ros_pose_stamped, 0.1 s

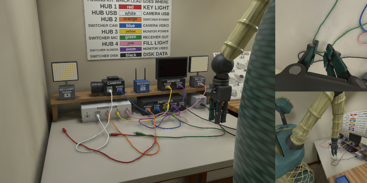R 470 -384 72, 0 0 -100, 93 -37 0, 27. Base. Camera 21 451 431, 73 -63 -26, -65 -76 -1
pose: {position: {x: 0.4697, y: -0.3842, z: 0.0719}, orientation: {x: 0.828, y: 0.561, z: 0.001, w: 0.002}}
gripper: {position: 0.0265}
base: {forward: 0.0000, left: 0.0000, turn_left: 0.000}

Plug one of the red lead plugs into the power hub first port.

pose: {position: {x: 0.5036, y: -0.3376, z: 0.0774}, orientation: {x: 0.867, y: 0.499, z: 0.001, w: 0.002}}
gripper: {position: 0.0361}
